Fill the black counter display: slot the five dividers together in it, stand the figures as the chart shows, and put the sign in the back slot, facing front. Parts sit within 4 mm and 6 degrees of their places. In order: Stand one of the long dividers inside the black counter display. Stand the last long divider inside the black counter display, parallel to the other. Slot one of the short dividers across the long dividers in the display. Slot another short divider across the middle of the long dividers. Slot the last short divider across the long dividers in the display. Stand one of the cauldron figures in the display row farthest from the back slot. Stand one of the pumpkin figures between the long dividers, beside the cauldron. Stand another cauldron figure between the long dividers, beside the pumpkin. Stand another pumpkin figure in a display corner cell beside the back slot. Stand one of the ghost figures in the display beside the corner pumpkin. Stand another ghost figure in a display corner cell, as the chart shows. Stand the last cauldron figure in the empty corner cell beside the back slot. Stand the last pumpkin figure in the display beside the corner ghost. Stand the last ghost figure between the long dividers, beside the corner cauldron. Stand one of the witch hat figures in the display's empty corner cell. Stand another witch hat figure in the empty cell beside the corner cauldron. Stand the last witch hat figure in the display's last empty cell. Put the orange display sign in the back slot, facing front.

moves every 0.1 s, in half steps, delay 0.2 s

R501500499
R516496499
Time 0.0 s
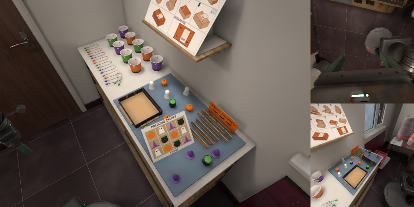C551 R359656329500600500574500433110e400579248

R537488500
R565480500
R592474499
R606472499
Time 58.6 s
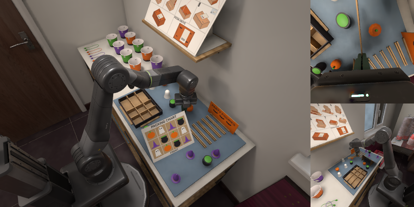C551 R530696396500600499600500501002e459594360

R388498525500538500500
R389498528500538500500
R391498531502538501500
R393500532502538501500
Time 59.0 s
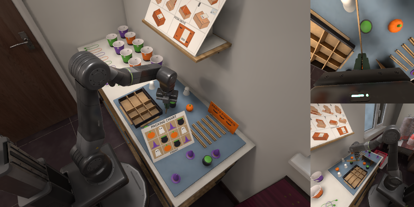C551 R507695402501600500596499472002e444588358

R392500534502538501500
R393500537501538503500
R394502538501538503500
R394504538502538501500
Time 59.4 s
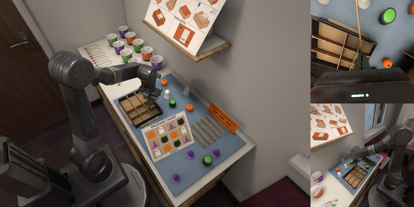C551 R484695410501600500585499447002e432584355

R394504538500536500500
R400506536499534502500
R415508534501530503500
R434510526502526501500
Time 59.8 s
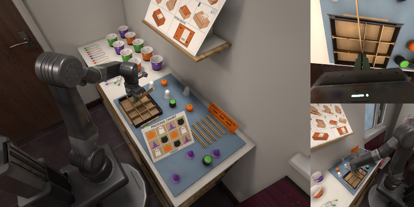C551 R461696418501600500567499426002e424583354

R458512517502516501500
R476512509502508501500
R491506504
hold
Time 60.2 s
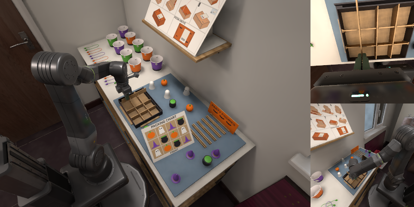C551 R448699423501600500554500416002e420583356

hold
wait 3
R502500497
hold
hold
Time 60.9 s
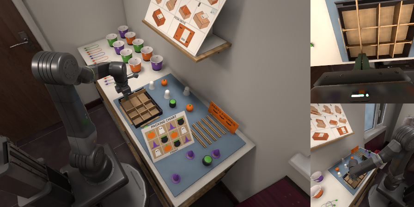C551 R448699424500600500554500416002e420583357

hold
R501510498502500497500
R502520501503500495500
R500522500
R501520498
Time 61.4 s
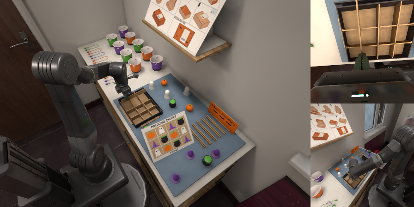C551 R448700423501600501554500416002e420583357

R498512496
R496504495
R498506496499500502500
R501514498498500503500
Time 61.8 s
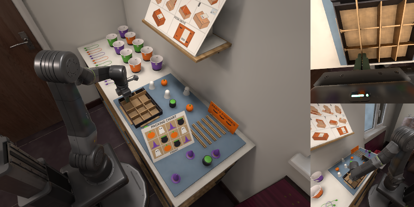C551 R448705424503600502554500416002e420584359

R502522501498500503500
R503526499
R501526498
R501522498
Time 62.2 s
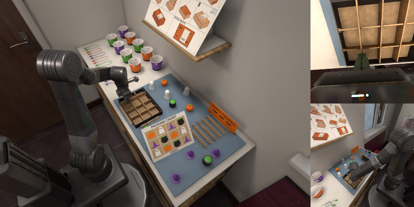C551 R448708423501600500554500416002e420585362

R500512500
hold
hold
R499500497499500502518
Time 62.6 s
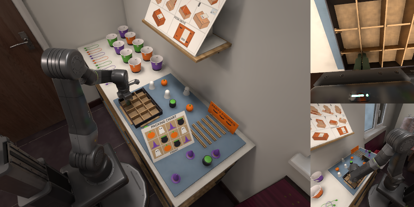C551 R448712424501600500554500416002e421586366

hold
hold
hold
hold
hold
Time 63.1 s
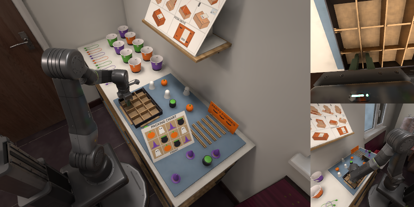C551 R448712423500600500554500416020e421586366

R501480498
R502462497
R507452488500490500500
R513456478499480502500
R523464460498472503500
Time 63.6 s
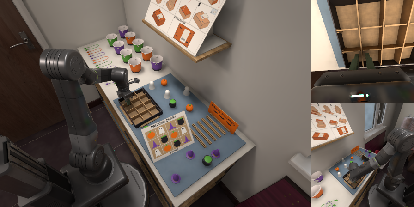C551 R448708423500600500554500416020e421585363

R535476444495468504536
R540484435495464504500
R541488434495464504500
R541490434495464504500
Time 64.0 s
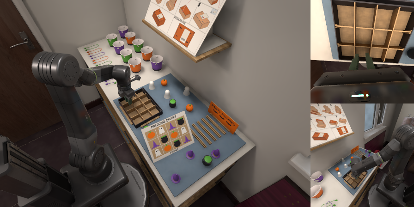C551 R453701416498600498569500427020e421582354

R541492434494464503500
R541494434495464501500
R542492436495464501500
R541492434493464500500
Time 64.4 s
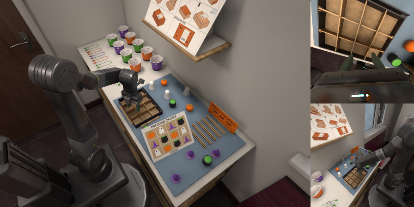C551 R462699401496600494586501449056e423581347

R543492435493464500500
R543492435493462500500
R540494435493464500500
R537500441493466500500
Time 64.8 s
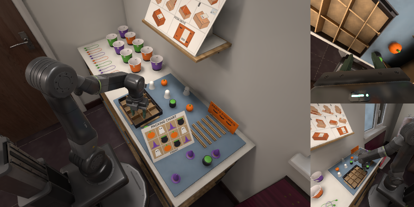C551 R471697387497599489596500473056e423580342

R535504448496470500500
R523508465496480500500
R511510481497488498500
R506506494498494499500
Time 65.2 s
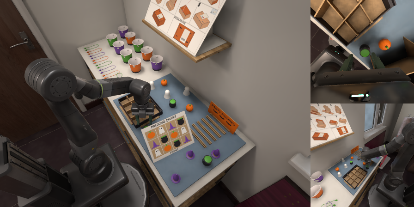C551 R479697375499599484600500499056e424580340

R501502498
hold
hold
hold
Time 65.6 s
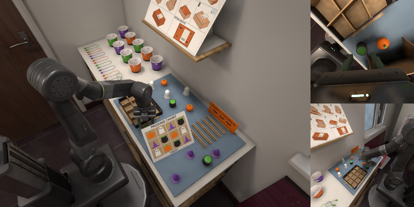C551 R481698372501599483600500504056e425580340

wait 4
R498510499
R498524499
R500536500
R500542500
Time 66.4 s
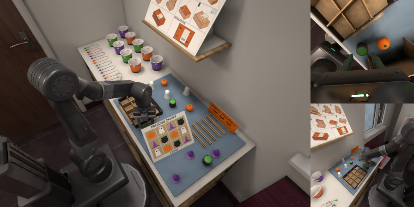C551 R480700372501598483600500504056e425580341

R500534500
R498522499
R498510499
R500502500
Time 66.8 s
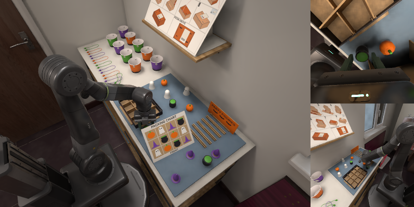C551 R480708373500598483600500504056e429582346

hold
R500498500500500500481
hold
hold
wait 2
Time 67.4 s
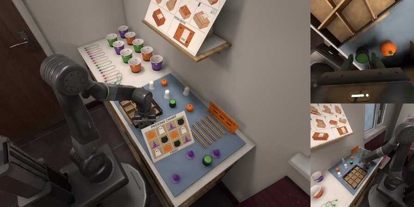C551 R480708373501598483600500504056e430582347

hold
hold
R498500499500500500496
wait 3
R500486500500506500505
R496470502500512500500
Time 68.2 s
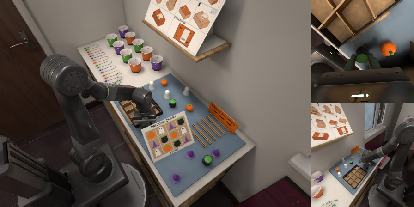C551 R480708373501598483600500504041e430582347

R489458510500524500500
R480454518500534500500
R476456525500536500500
R471462529500536500500
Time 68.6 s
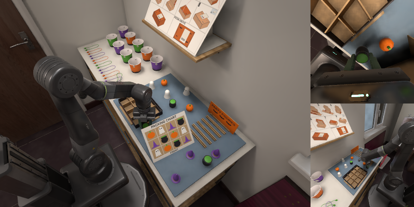C551 R479702374498598483600500491041e427581344

R470466536500538500500
R470472540500538500500
R469480542502538501500
R469488545502538501500
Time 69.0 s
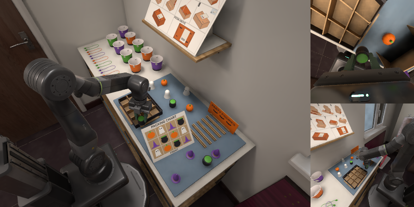C551 R473694381494598484593499464041e423580340

R468494546502538501500
R467498548500538500500
R466502547499538502500
R468506546502536501500
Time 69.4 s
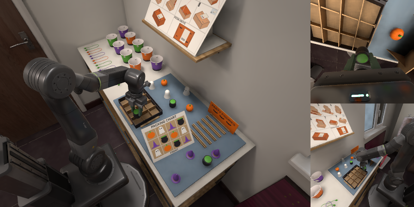C551 R466692391490599486579500439041e422580342

R471510541502534501500
R475514534502530501500
R484518523500522500500
R493518512500512500500
